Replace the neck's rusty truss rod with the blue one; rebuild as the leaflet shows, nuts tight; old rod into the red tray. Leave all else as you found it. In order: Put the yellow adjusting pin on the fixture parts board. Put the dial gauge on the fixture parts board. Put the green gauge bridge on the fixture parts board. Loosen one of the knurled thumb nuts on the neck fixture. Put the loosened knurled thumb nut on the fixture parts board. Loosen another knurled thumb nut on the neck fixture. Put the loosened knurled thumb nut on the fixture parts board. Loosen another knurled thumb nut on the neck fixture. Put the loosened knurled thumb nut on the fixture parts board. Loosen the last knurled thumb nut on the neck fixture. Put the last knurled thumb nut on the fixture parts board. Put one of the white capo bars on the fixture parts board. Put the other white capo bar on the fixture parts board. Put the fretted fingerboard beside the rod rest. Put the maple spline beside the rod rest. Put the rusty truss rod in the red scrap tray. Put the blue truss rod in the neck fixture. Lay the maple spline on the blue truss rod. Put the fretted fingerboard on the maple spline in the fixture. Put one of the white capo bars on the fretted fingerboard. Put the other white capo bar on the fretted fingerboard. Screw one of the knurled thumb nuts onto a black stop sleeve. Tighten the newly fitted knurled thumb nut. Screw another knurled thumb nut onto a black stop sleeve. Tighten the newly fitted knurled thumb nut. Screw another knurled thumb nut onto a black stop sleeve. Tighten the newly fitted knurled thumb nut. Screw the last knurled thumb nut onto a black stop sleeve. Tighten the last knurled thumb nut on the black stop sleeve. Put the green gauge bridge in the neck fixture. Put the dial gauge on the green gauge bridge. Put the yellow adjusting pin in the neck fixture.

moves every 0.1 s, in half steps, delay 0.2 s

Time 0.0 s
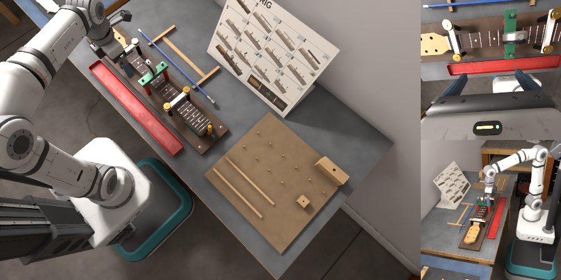C572 R419682370500600499569499428110e400606280

hold
R504492496
R513478491
R539476474
R573486450500500500460
R601502431500500500460
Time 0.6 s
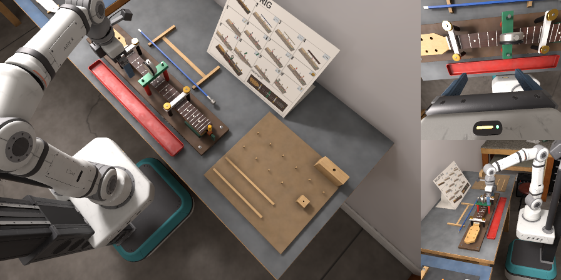C572 R421679368500600499569500428110e400606279

R614510421500500500460
R618518419500500498460
R620518417498500498460
R620518417498500498460
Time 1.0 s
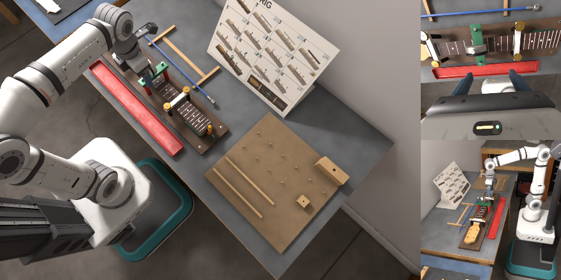C572 R442680354499600500569501428079e398606274

R620520419498500498463
R620520419
R620518417
R616522421500500498500
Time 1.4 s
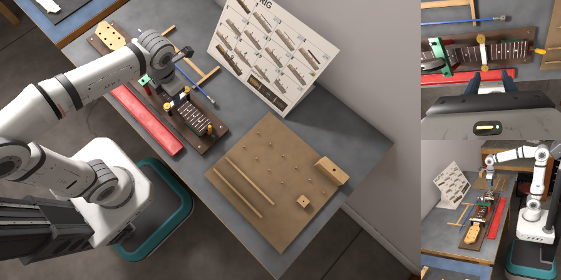C572 R466684338499600500569501428043e398606276

R611526426
R584530443
R553532464
R522524484
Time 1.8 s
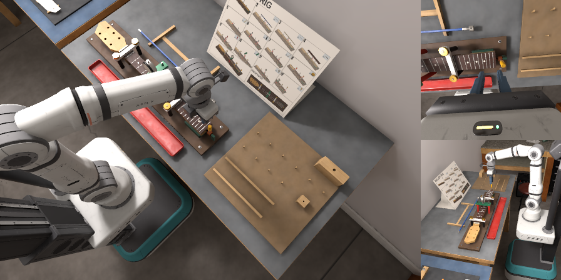C572 R489688322499600500569501428028e407606281

R509512493
hold
hold
R498502502
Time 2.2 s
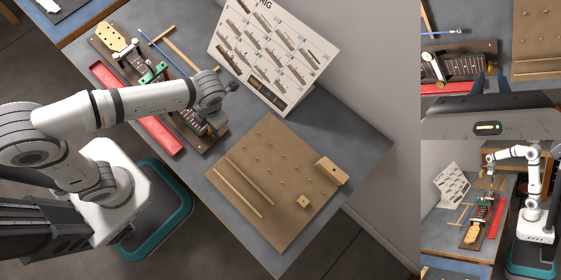C572 R493692319499600500569500428028e412607283

R498516502
R498530504
R500538502
R500536502
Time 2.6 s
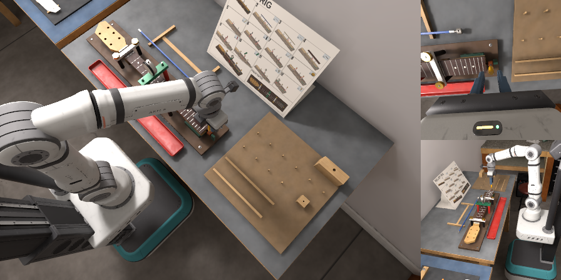C572 R493694319500600500569500428028e412607283

R498526500
R500514500
hold
hold
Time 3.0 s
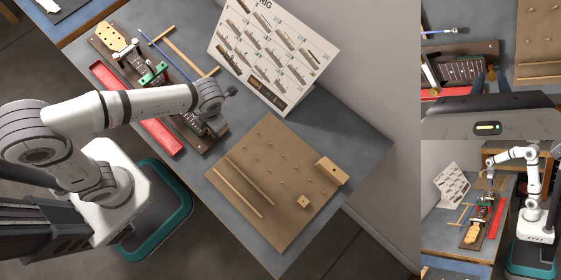C572 R493701320499600500569500428028e414607284

R500500500500500500472
hold
hold
hold
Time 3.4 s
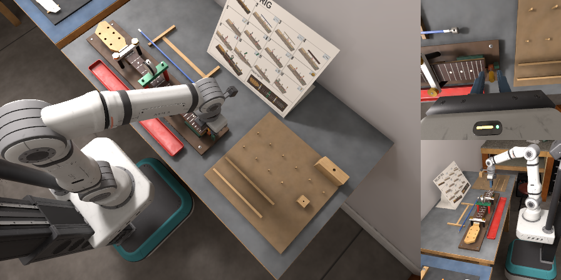C572 R493701320500600500569500428023e414607284

hold
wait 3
R498486500
R500470500
R504448496
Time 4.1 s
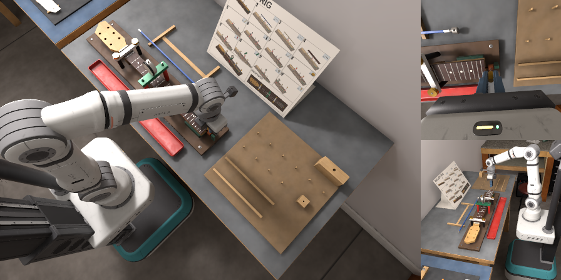C572 R493701320500600500569500428011e415607284

R515438488
R543450467
R573472446
R597496427
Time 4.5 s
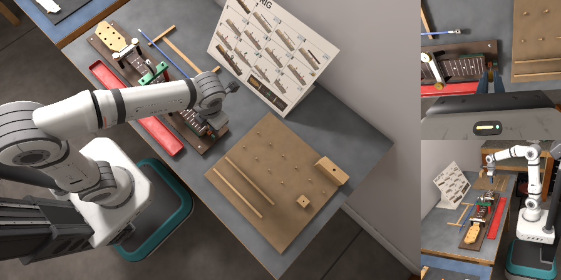C572 R494692319500600500569500428011e412607283

R606510420
R608516416
R610518416
R610518414
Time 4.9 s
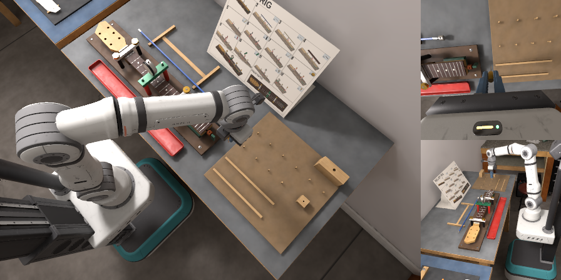C572 R512689306499600500569501428011e424609283

R612518416
R612518416
R610518416
R610518416
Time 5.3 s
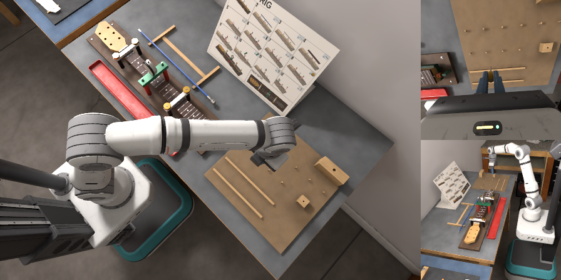C572 R534693288499600500569501428011e444616281

R610520418
R602524423
R591528432
R563530453
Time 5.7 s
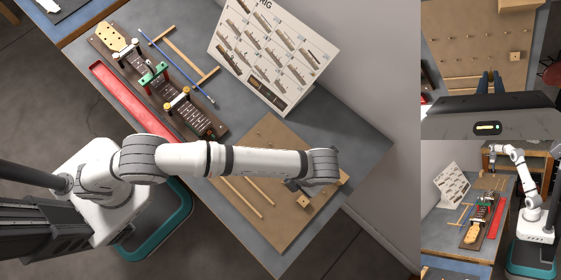C572 R556696272499600500569501428011e464630275

R535530474
R513516493
R504506498
R500500500
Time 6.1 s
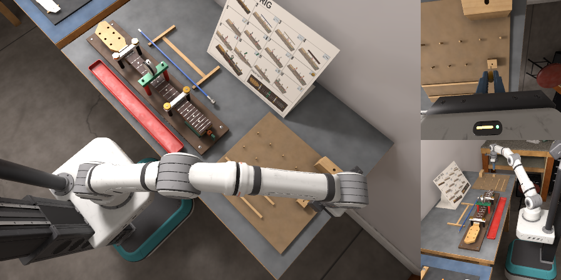C572 R570702261499600500569501428011e478644270

hold
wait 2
R500502500
R500506500
R500508500
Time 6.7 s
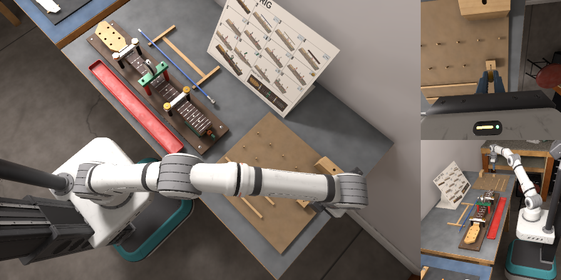C572 R571703261499600500569500428011e478644270

R498508500
R498508500
R500508500
R502510500
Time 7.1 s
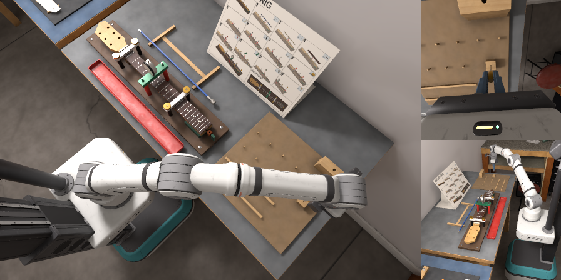C572 R571705261499600500569501428011e478644270

R500512500
R500510500
R500508500
R500510500
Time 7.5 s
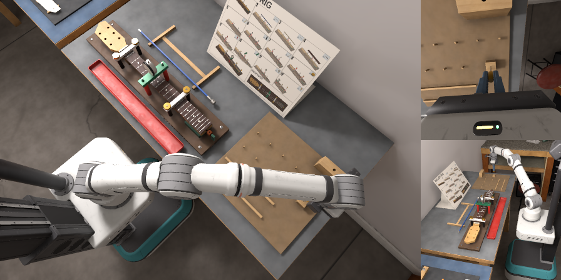C572 R571707261499600500569501428011e478644270

R500510500
R500508500
R500510500
R498510500
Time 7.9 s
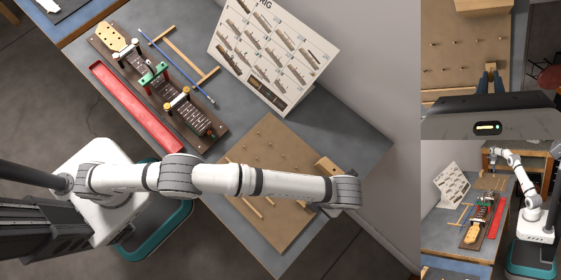C572 R571709261499600500569500428011e478645270

R498510500
R500506500
hold
hold
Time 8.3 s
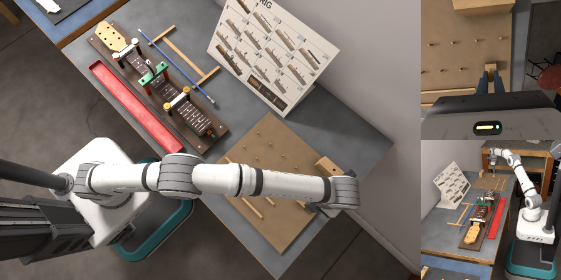C572 R570711261499600500569500428011e478644270

hold
R500500500500500500513
R500498500
hold
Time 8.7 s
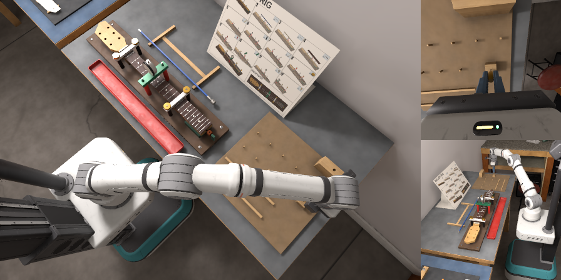C572 R571711261499600500569500428011e478645270

hold
hold
hold
hold
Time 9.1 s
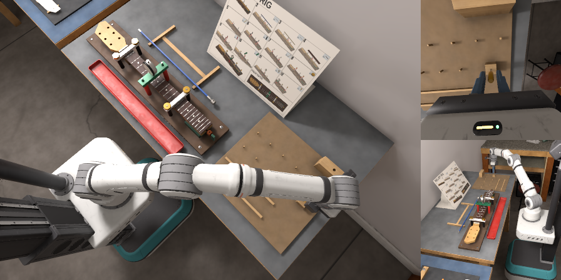C572 R571711261499600500569501428024e479645270

R500484500
R498466502
R491436507
R478418518500500498500
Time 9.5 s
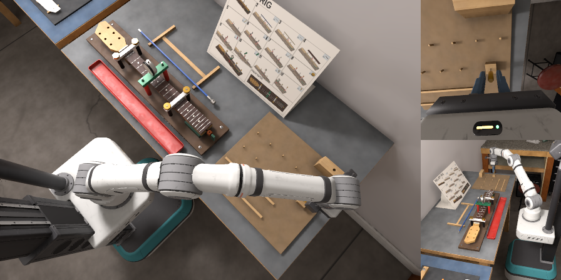C572 R571709261499600500569500428024e478645270

R452422541499500494500
R426440564501498492540
R408458580501498492540
R402470585503500492540
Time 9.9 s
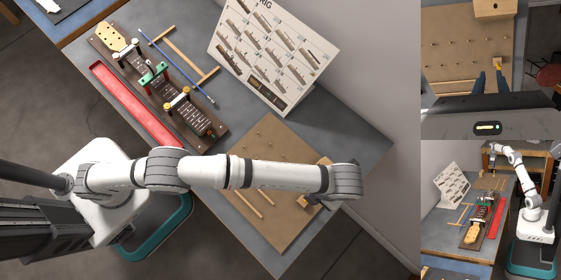C572 R564695267502600500569498428024e472637272

R401476587503500492540
R401476587501498492540
R401476587501498492533
R401478587503498492500
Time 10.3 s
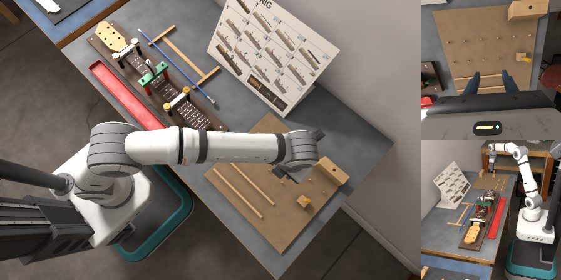C572 R544689284509600501570495428054e449619279

R401476587503500492500
R401476587501500492500
R403476587501498492500
R402478585503498492500
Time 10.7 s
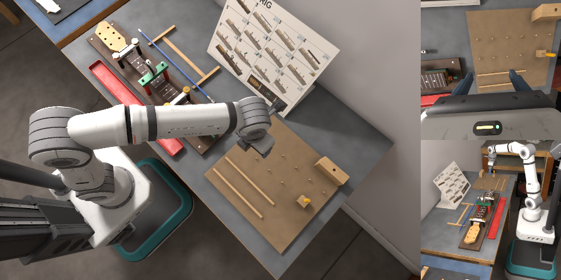C572 R524684302516599502570491429082e427610282

R403476587503498492500
R401476587503500494500
R401476589503500494500
R401478587501498492500
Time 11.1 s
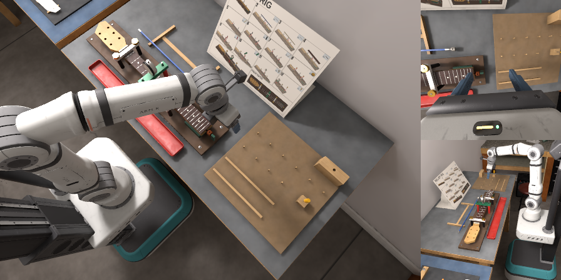C572 R503679320522597503570486430082e408606281

R401476589501498492500
R403476589503498492500
R403476589503498492500
R401476589503498492500
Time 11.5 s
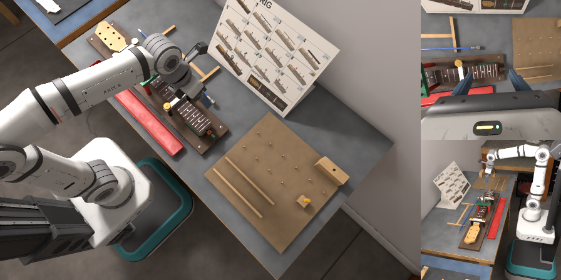C572 R483675337529596504569482430082e397606275

R401476589503500492500
R403478589501500494500
R405482589501498494500
R408494584501498494500
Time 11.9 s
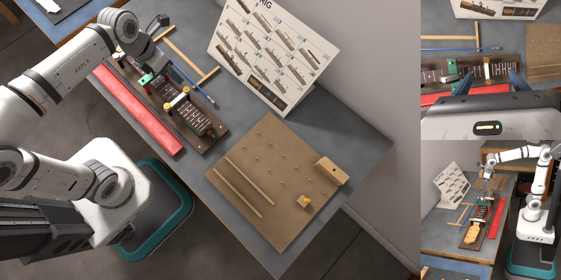C572 R462670355536593506568478430082e395606271

R427522566501500494500
R451550545502500496500
R478556524
R493542511
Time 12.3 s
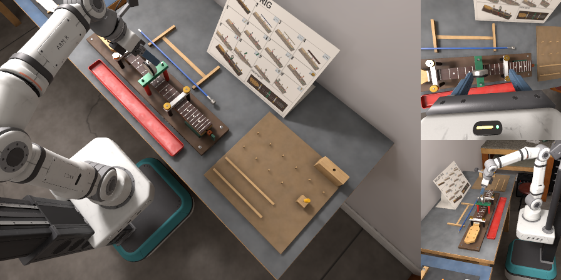C572 R445671370541591506567475430082e399606275

R500522502
hold
hold
R500500500
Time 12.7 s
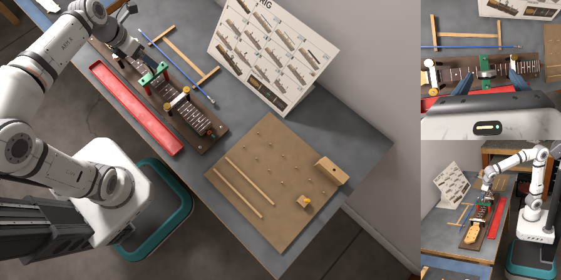C572 R444679372541591507567475430082e400606279

R500502500
R500512500
R500524500
R500544502
R500558502
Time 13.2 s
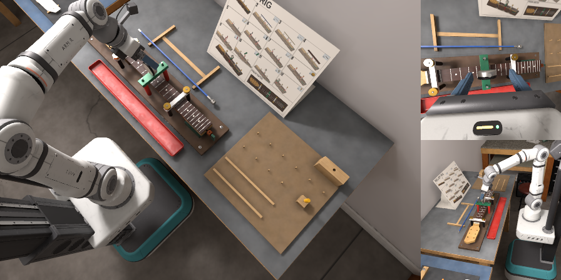C572 R444680371540591507567475430082e400606279

R500552500
R500536498
R500520498
R500512500
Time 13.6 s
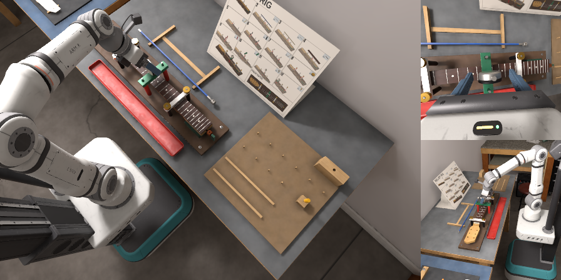C572 R444690372540591507567475430082e401606282

hold
hold
R500500500500500500460
R500500500500500500460
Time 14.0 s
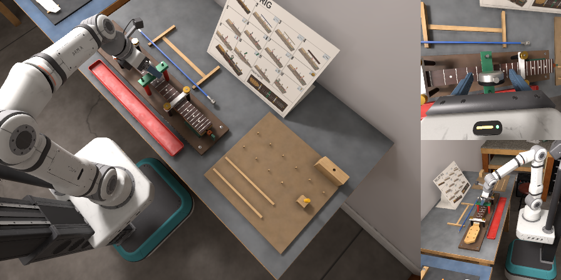C572 R444693372541591507567475430082e401606283

R500500500500500500460
R500500500500500500460
R500500500500500500460
R500500500500500500460
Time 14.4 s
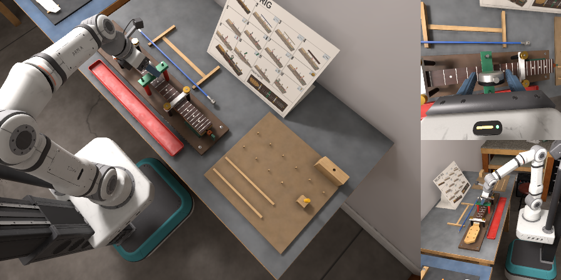C572 R444693372541591507567475430062e401606283

R500500500500500500490
R500500500500500500490
R500500500500500500490
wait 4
R500486500
R500470500
R500454500
